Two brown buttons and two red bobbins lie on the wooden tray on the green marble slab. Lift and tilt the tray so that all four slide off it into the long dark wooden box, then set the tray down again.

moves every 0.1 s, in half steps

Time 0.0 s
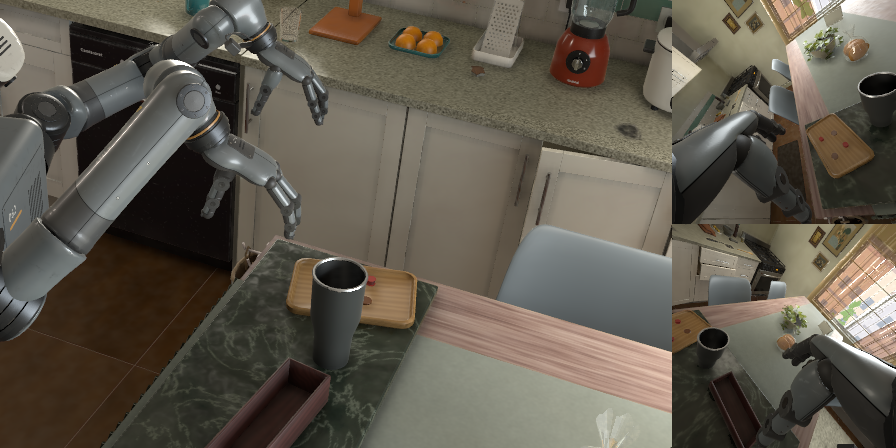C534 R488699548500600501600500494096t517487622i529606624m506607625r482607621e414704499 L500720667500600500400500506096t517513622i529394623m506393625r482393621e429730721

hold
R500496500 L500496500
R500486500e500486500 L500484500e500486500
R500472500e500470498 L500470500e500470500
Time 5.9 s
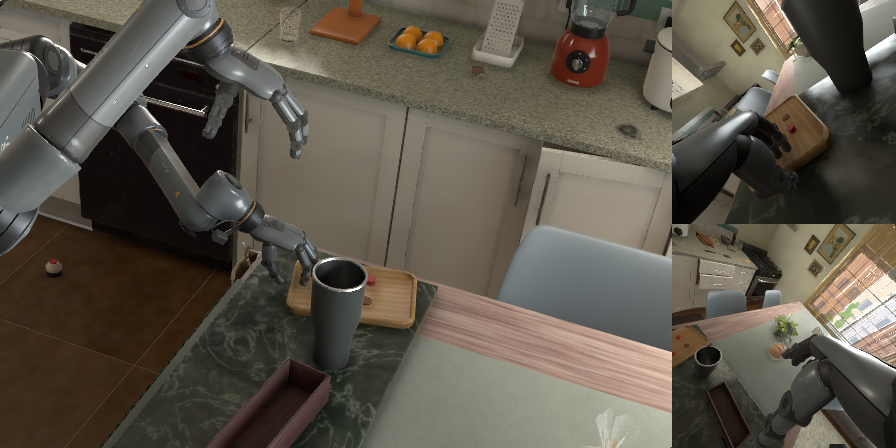C534 R488667548500600501600500494096t517487622i529606624m506607625r482607621e414672499 L507799644524597497404524510030t517477624i526430625m506430625r485430621e412748716

L500510502
L500512502
L500512500
L500500500
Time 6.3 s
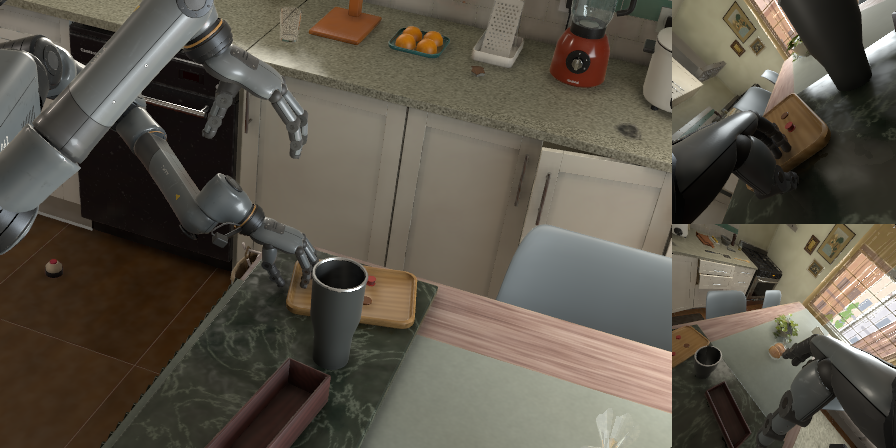C534 R488666548500600501600500494096t517487622i529606624m506607625r482607621e414672499 L507801645524597497404525510030t516476623i526430625m506430625r485430621e412749716

hold
hold
L500500500
hold
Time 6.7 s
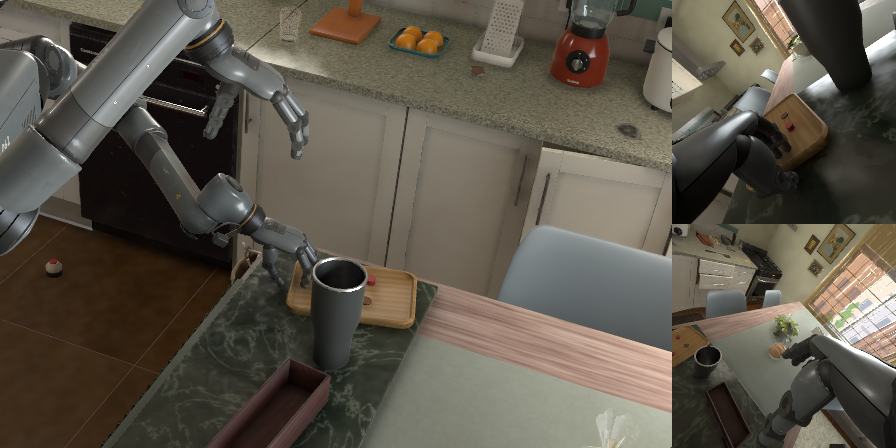C534 R489667548500600501600500494096t517487622i529606624m506607625r482607621e414672499 L508800645524597497404524510030t517477623i526430625m506430625r485430621e412748716

hold
Lt500498500i500504500m500503500r500503500
L500498498t500495500i499506500m500505500r500505500
Li499506500m500505500r500505500
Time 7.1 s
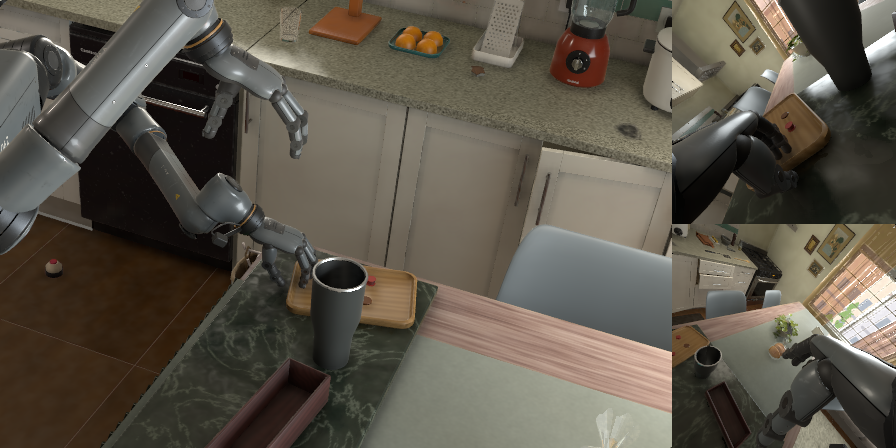C534 R488667548500600501600500494096t517487622i529606624m506607625r482607621e414672499 L507800645524597497404524510027t517475623i525432625m506432625r485432621e412749716

L500498500t500496500i499506500m500505500r500505500
Lt500496500i499506500m500505500r500505500
Lt500496500i499506500m500505500r500505500
Lt500496500i499506500m500505500r500505500
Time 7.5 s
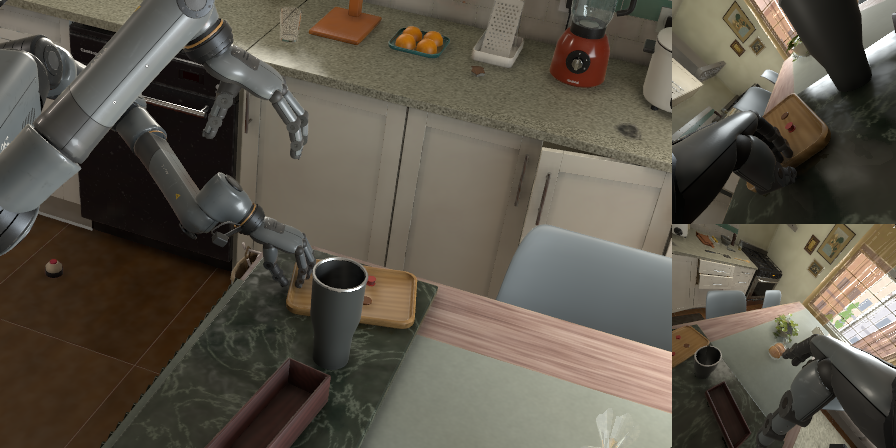C534 R488667548500600501600500494096t517487622i529606624m506607625r482607621e414672499 L507800645524597497404524510012t517469623i525441625m506439625r486439621e412748716

Lt500496500i499507499m500505500r500505500
Lt500496500i500502499m500505500r500506500
Lt500501500m500505500r501506500
Lt500499500i500501500m500503500r500505500
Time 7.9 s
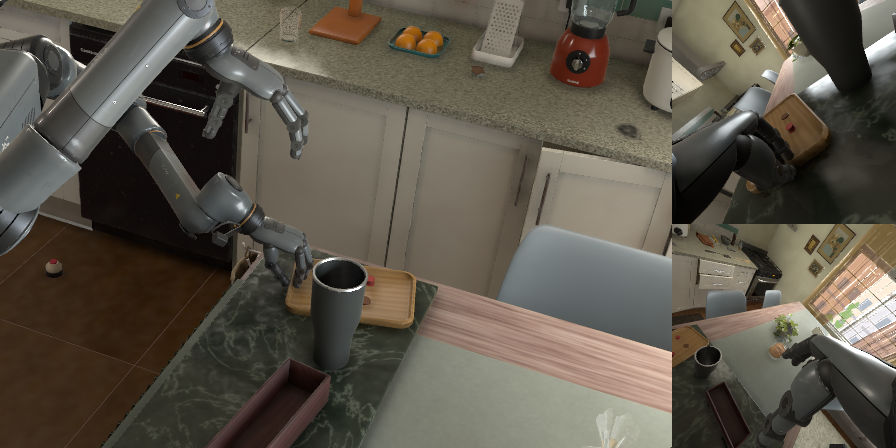C534 R488667548500600501600500494096t517487622i529606624m506607625r482607621e414672499 L507800645524597497404524510006t517467624i524444625m506444625r487445622e412748716

Lt501494498i500505499m500501499r500502499
Lt501487496i499507498m500501498r500502499
L496502498500498500500t502485495i499508497m500502498r500503499
L490500499r500503499
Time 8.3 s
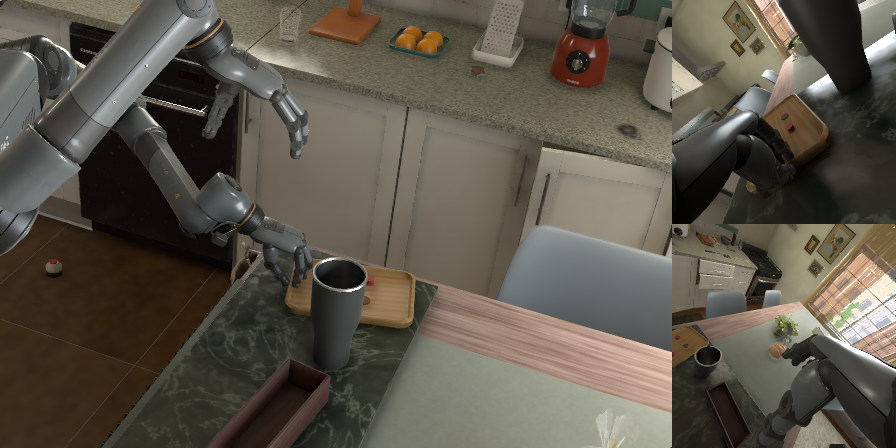C534 R488667548500600501600500494096t517487622i529606624m506607625r482607621e414672499 L507800644524597498404524510004t517466623i524446625m506445624r487446622e412749716

L479500496500498500500m500503498
L471500495500496500500
L461500492500494500500t501487496m500503499
L451500493500492500500
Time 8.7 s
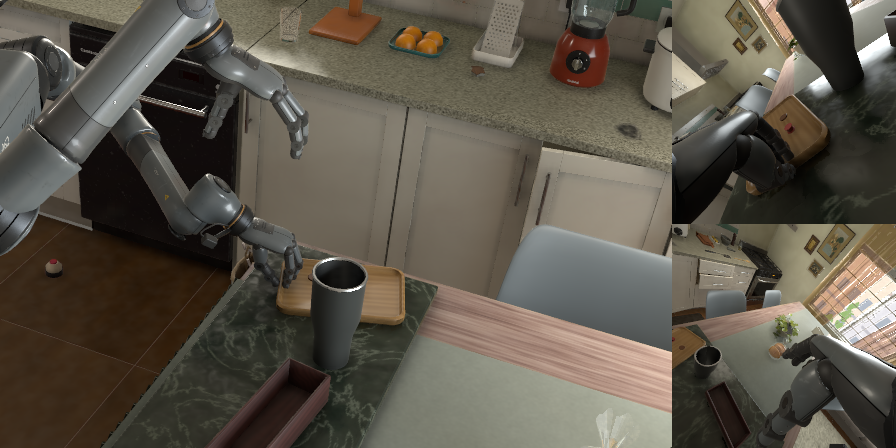C534 R489667548500600501600500494096t517487622i529606624m506607625r482607621e414672499 L502800644524597498403524508004t517466623i524446625m506445624r487446621e408750716

L443500490500492500500
L438500488500490500500e474510503
L438500488500490500500
L438502488500490500500
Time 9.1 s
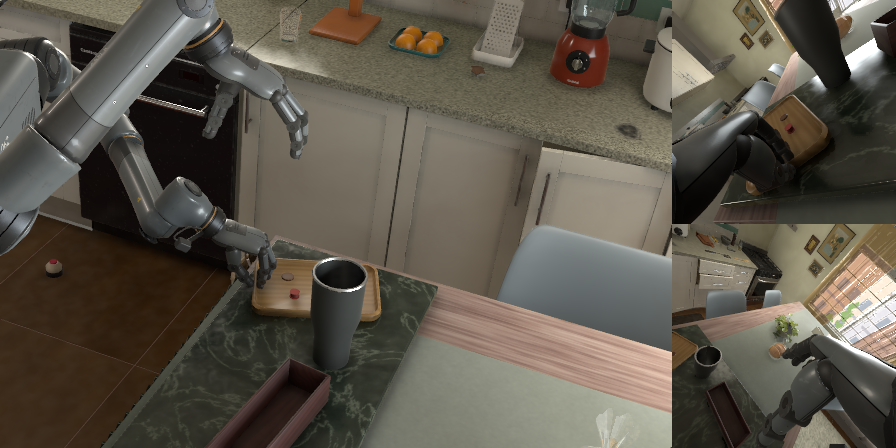C534 R488667548500600501600500494096t517487622i529606624m506607625r482607621e414672499 L488800641525597500403525500004t517466623i524446625m506445624r487446621e402753717

L438502488500490502500
L438500488500490502500
L438502488500490500500e474512497
L438502488500490500500
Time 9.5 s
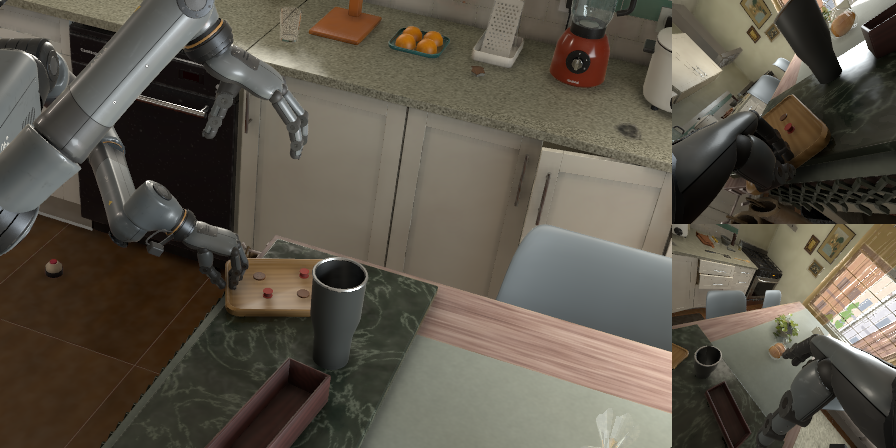C534 R488667548500600501600500494096t517487622i529606624m506607625r482607621e414672499 L475800639524597502403524493004t517466623i524446625m506445624r487446621e395756716

L443502490500490500500
L449502491500490500500
L457502492500492502500
L467502493500494502500
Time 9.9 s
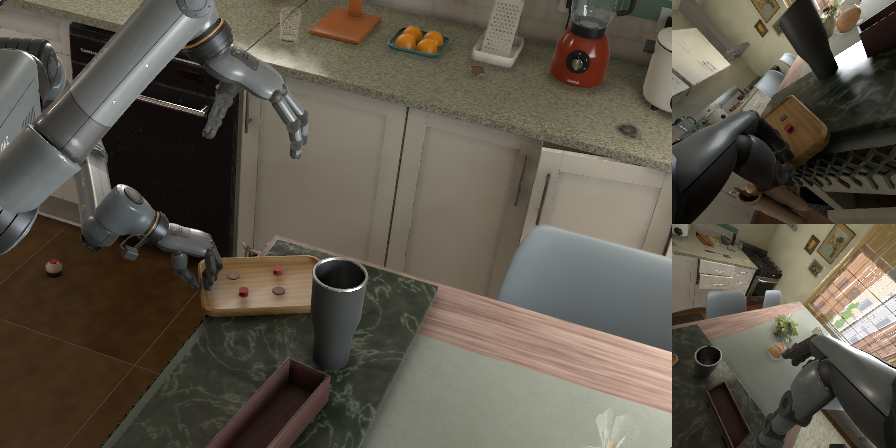C534 R488667548500600501600500494096t517487622i529606624m506607625r482607621e414672499 L464800637524597503404525486004t517466623i524446625m506445624r487447621e389759714

L478502496
L486500497500498500500
hold
hold
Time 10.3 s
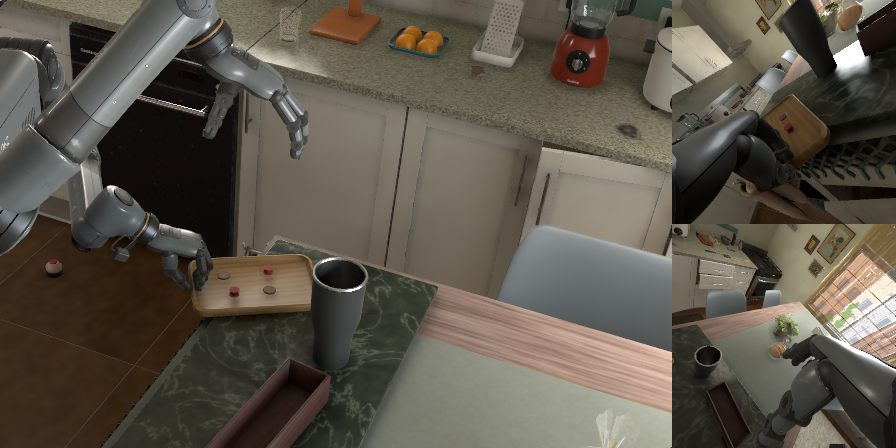C534 R488667548500600501600500494096t517487622i529606624m506607625r482607621e414672499 L460800636524597504404524484004t517466623i524446625m506445624r487447621e387760713

hold
L500502500502500498500t501493498i500504498m500501499r500502499
L500502500502500496500t500499500i500501500m500501500r500500501
L498500500503500494500t500501500i500499500m500499500r500499500e504498502
L498502500503500492500t500501500i500498500m500498500r500498500
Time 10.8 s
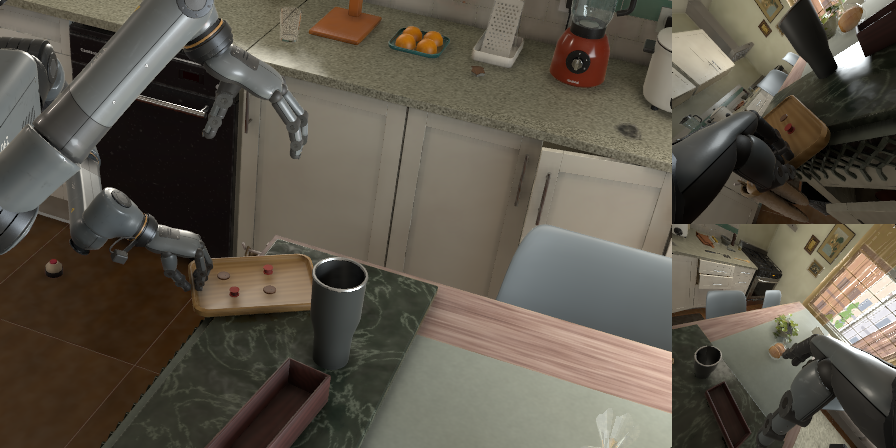C534 R488667548500600501600500494096t517487622i529606624m506607625r482607621e414672499 L460800636527596505405527484006t517467624i524444625m506445625r487446622e388760713

L498502500505500487500t500502500i500498500m500497500r500497499
L496504498506500483500t500503500i500497500m500497500r500497500
L496504498506500479500t500509500i501490500m500490500r499491499
L496504500504500476500t500513500i501485500m500486500r499487500
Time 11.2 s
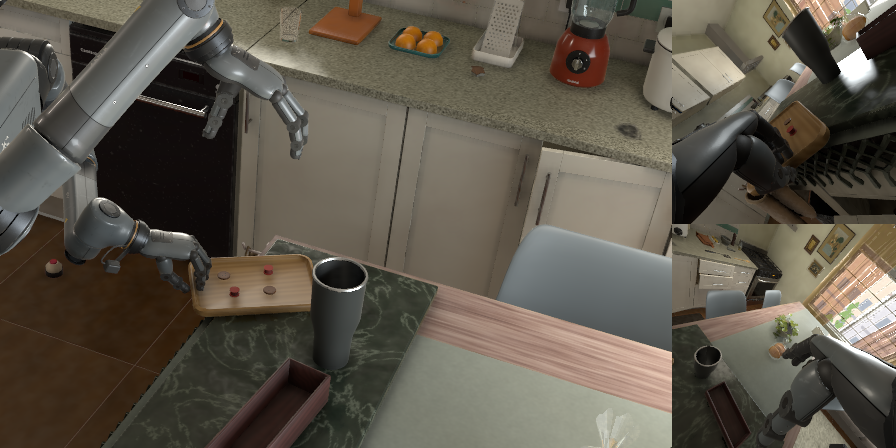C534 R488667548500600501600500494096t517487622i529606624m506607625r482607621e414672499 L460801636538592509409539486015t517471624i525440625m506439624r486441621e387761713

L496504500505502471500i501486500m500487500
L496504500505506467500t500504500r499490500
L494504501505508467500t500501500e505492508
L494506503507510467500
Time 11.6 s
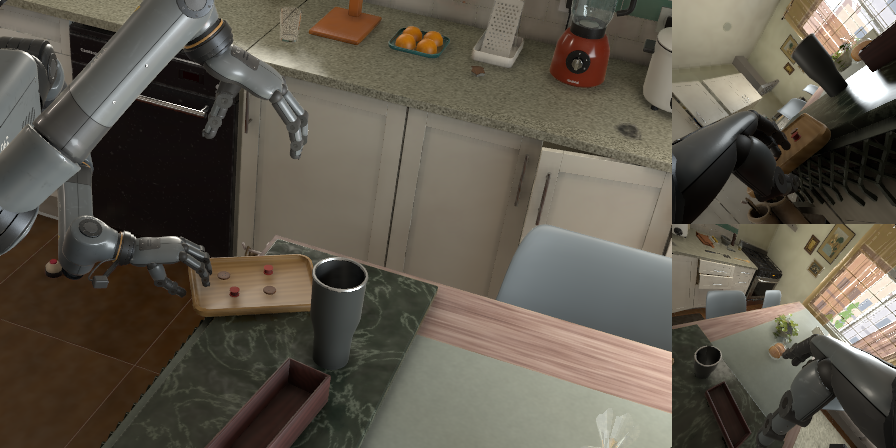C534 R488667548500600501600500494096t517487622i529606624m506607625r482607621e414672499 L459801636556582511419557489038t517481624i526426625m506427624r485428621e386760714

L496506504507510469500
L496508504505512469500
L498506502503512470500
L498506502503512470500
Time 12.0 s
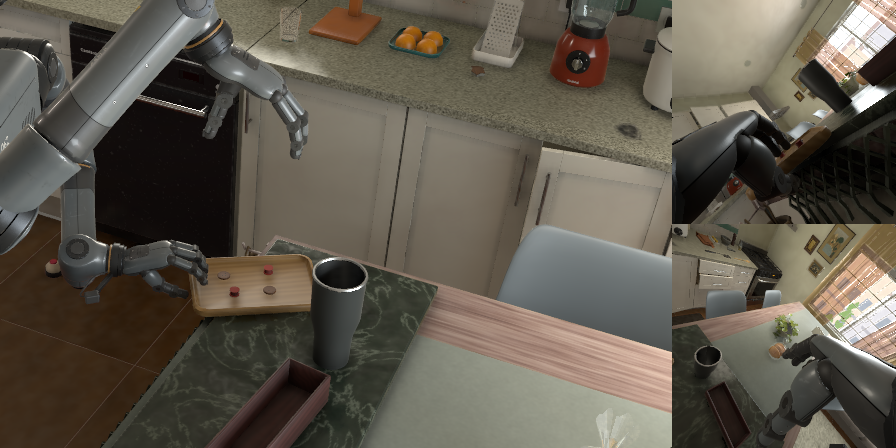C534 R488667548500600501600500494096t517487622i529606624m506607625r482607621e414672499 L459802637577563508437577499038t517481624i526426625m506426624r485426621e387759715

L498508504503514470500
L498508504503514470500
L498508504503514470500
L502508504503514470500
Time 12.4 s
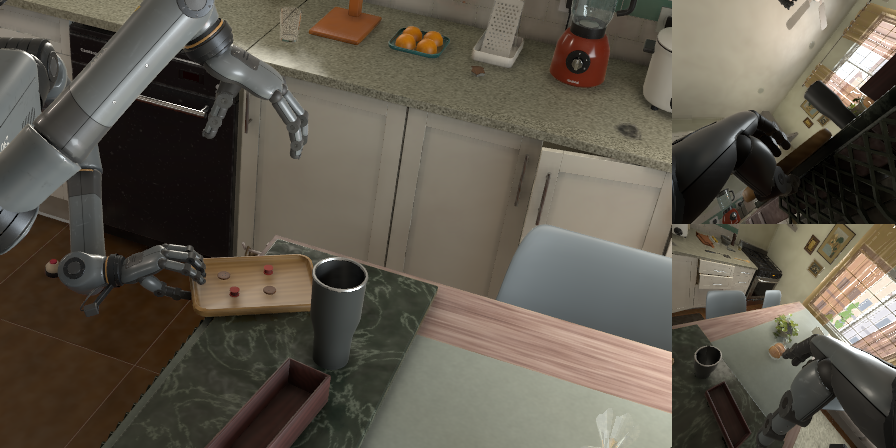C534 R488667548500600501600500494096t517487622i529606624m506607625r482607621e414672499 L459803638590543500457590507038t517481624i526426625m506426624r485426621e390759714

L506508503501514472500
L508508503501514472500
L511506505501514470500
L512506503499512470500
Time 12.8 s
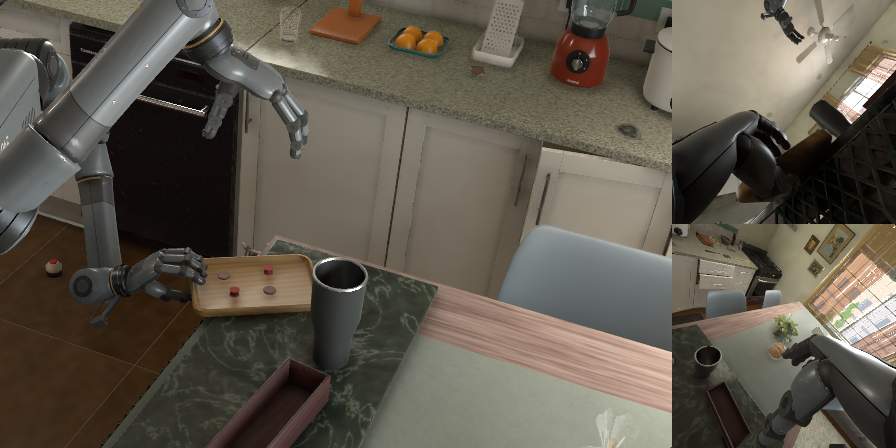C534 R488667548500600501600500494096t517487622i529606624m506607625r482607621e414672499 L460804638597524492477597511038t517481624i526426625m506426624r485426621e395760711

L514506501499510472500
L514506499500508476500
L512504499500504484500
L508502499501502490500
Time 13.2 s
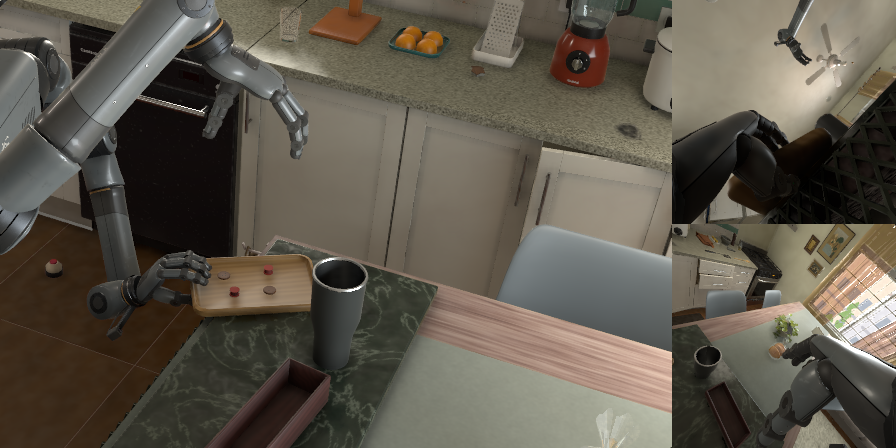C534 R489667548500600501600500494096t517487622i529606624m506607625r482607621e414672499 L464804638599503484498599511038t517481624i526426625m506426624r485426621e399763706

L504500500500500496500
hold
hold
hold
Lt500494500i499506500m500505500r500505500
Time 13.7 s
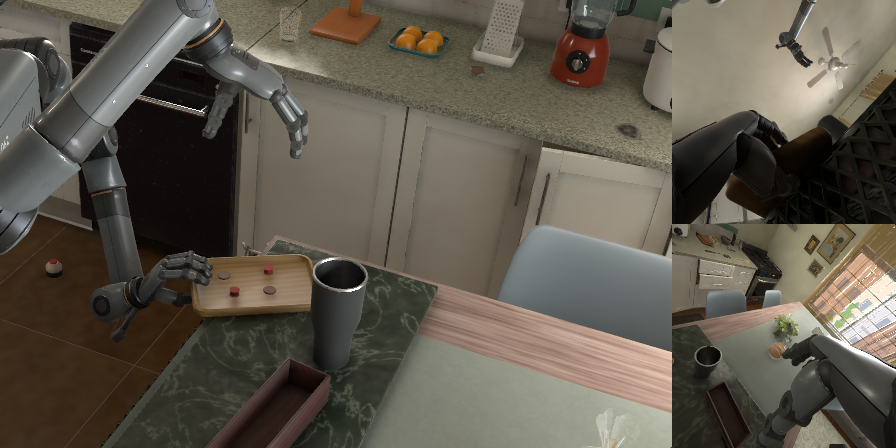C534 R488667548500600501600500494096t517487622i529606624m506607625r482607621e414672499 L464804638599501484500599511038t517481624i526426625m506426624r485426621e400764705

hold
Lt500494500i499506500m500505500r500505500
Lt500495500i499506500m500505500r500505500
Lt500496500i499506500m500505500r500505500
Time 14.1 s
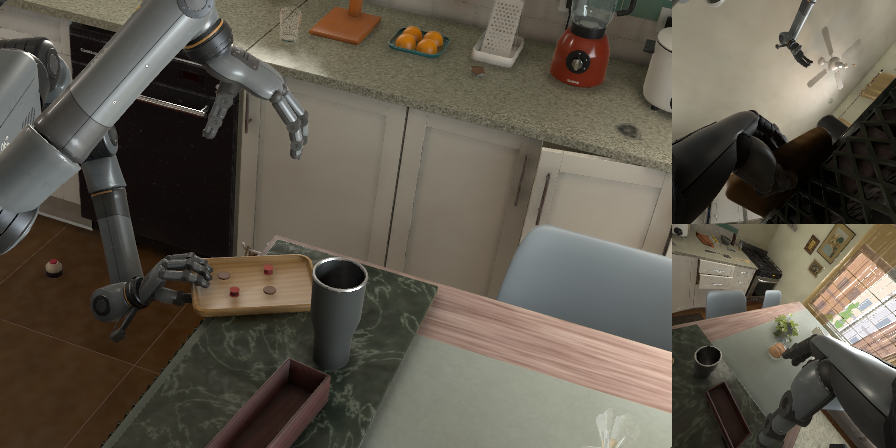C534 R488667548500600501600500494096t517487622i529606624m506607625r482607621e414672499 L464804638599502484500599511024t517474624i525433625m506433624r486432621e399764705

Lt500496500i499507500m500505500r500505500
Lt500496500i499507499m500505500r500505500
Lt500496500i499507499m500505500r500505500
Lt500495500i499506500m500505500r500505500
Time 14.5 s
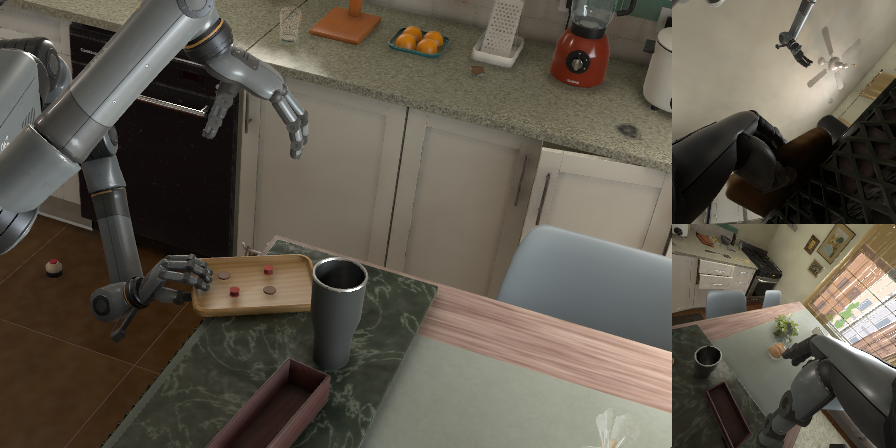C534 R488667548500600501600500494096t517487622i529606624m506607625r482607621e414672499 L464804638599502484500599511012t517469624i524442624m506439625r486439621e399764705

Lt500495500m500505500r500505500
Lt500500499i500499500m500505500r500505500
Lt500500499m500505500r500505500
Li500500499m500505500r500505500
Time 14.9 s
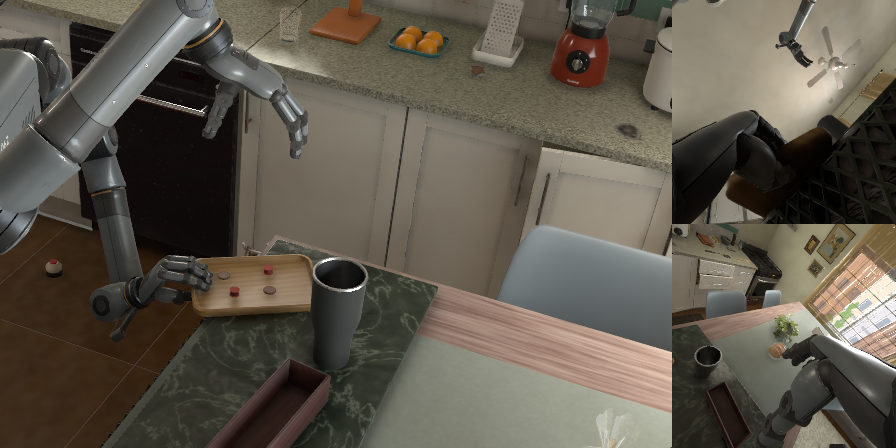C534 R488667548500600501600500494096t517487622i529606624m506607625r482607621e414672499 L464804638599502485500599511008t517468623i524443625m506445625r487445621e399764705

Lt502483495i499511496m500503498r500505500
Lt504468487i498520492m500506495
Lt506459479i498524489m500510493r501507497
Lr501508496
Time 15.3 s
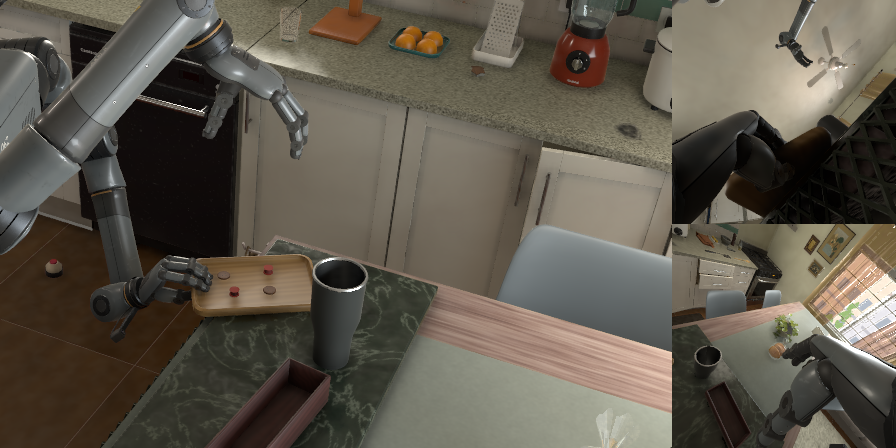C534 R488667548500600501600500494096t517487622i529606624m506607625r482607621e414672499 L464804638599502484500599511003t517465623i524445624m506446624r487449621e399764705

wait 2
Lr501507497
hold
L500496500
L500490500500500498500
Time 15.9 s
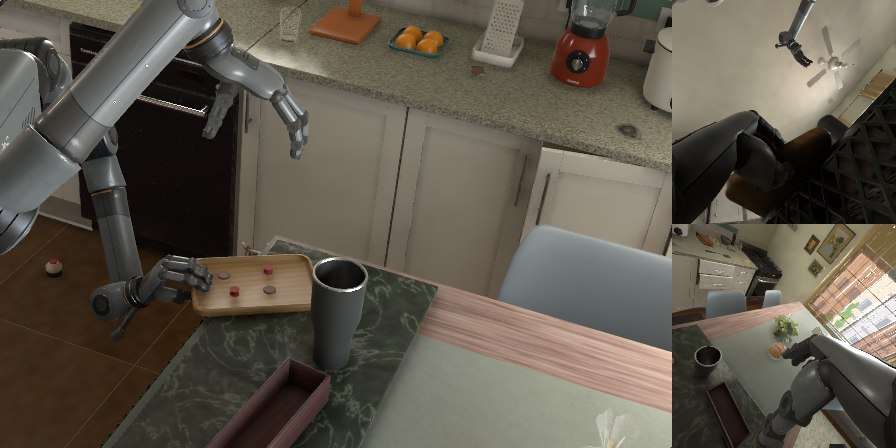C534 R489667548500600501600500494096t517487622i529606624m506607625r482607621e414672499 L464804638599502484500599511003t517465623i524445625m506447623r487449621e399763706

L500476500
L500460500
L498442500
L498426500
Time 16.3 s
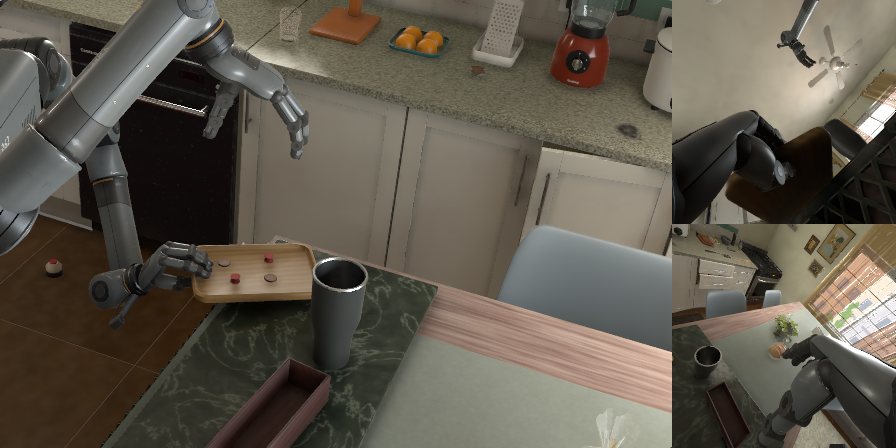C534 R489667548500600501600500494096t517487622i529606624m506607625r482607621e414672499 L464796638599502485500599511003t517465623i524445625m506447623r487450621e400760710

L498414498t506461479i498524488m500508496e510458541
L497406494500502498500
L497400488500504498500
L492398485500506496500
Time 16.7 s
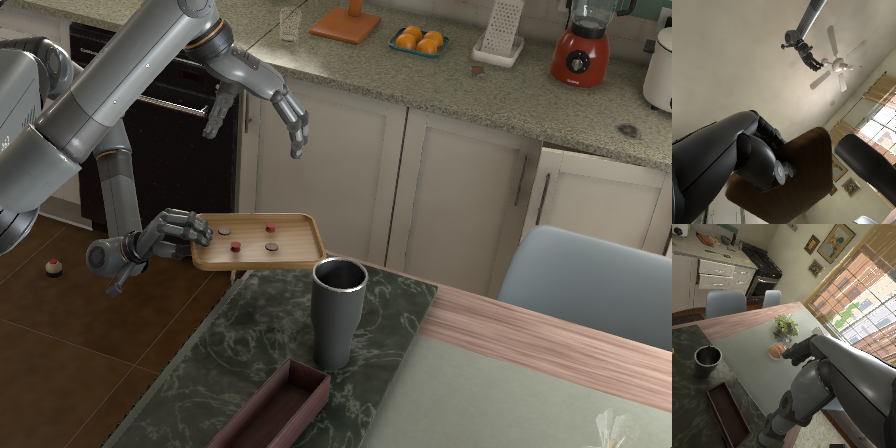C534 R489667548500600501600500494096t517487622i529606624m506607625r482607621e414672499 L464773636598503483499599511003t517465623i524445625m506447624r487450621e401750719

L490400479500508496500
L487402475500510496500
L487404471500512496500
L484408465502512496500
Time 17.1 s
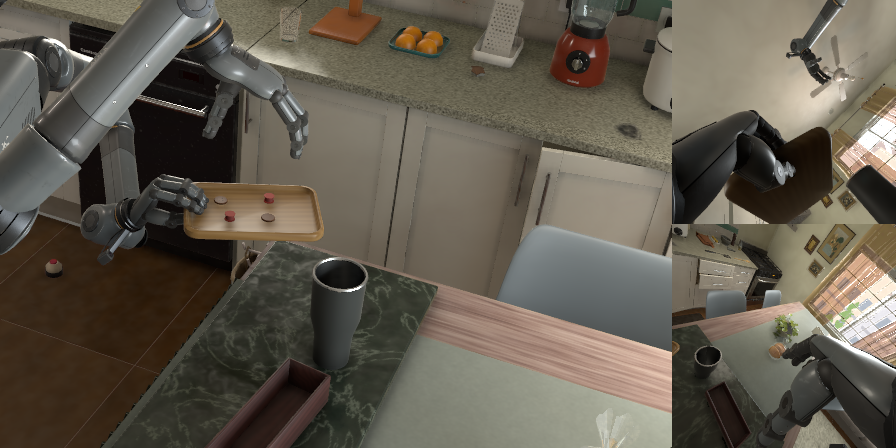C534 R488667548500600501600500494096t517487622i529606624m506607625r482607621e414672499 L461752630597503475500599511003t517465623i524445625m506447624r487450621e402741725

L482414458500516496500e521474508
L479420448500520498500e524480502
L475440434500524498500e527498489
L470468421500528496500e532518477
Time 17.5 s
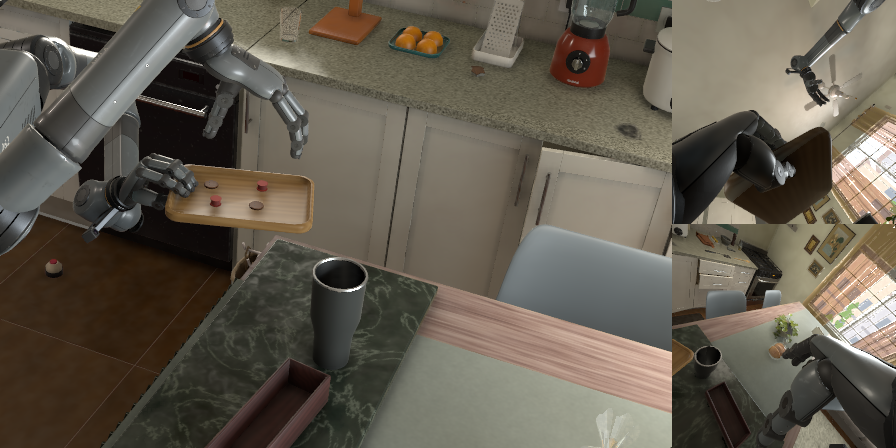C534 R488667548500600501600500494096t517487622i529606624m506607625r482607621e414672499 L456738617592502461502599511003t517465623i524445625m506447624r487450621e407738726

L467488413500532498500e537528466
L469496411500534498500
L473500410500534498500
L474502408500534498500
